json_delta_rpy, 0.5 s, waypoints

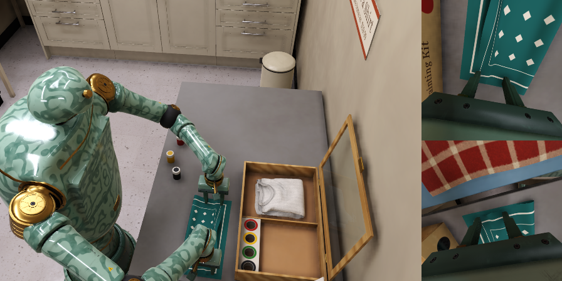R 467 -136 14, 0 3 -100, -100 3 0, 47. L 466 144 14, 0 -4 -100, -100 1 0, 48. Base. Camera 579 -725 1261, -10 69 -72, 99 13 -1

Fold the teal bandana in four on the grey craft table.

{"right": {"position": {"x": 4.4, "y": -0.8, "z": -2.3}, "rotation": {"roll": 0.0, "pitch": -0.3, "yaw": 0.0}, "grip": 0.51}, "left": {"position": {"x": 5.3, "y": 0.5, "z": -1.5}, "grip": 0.52}}
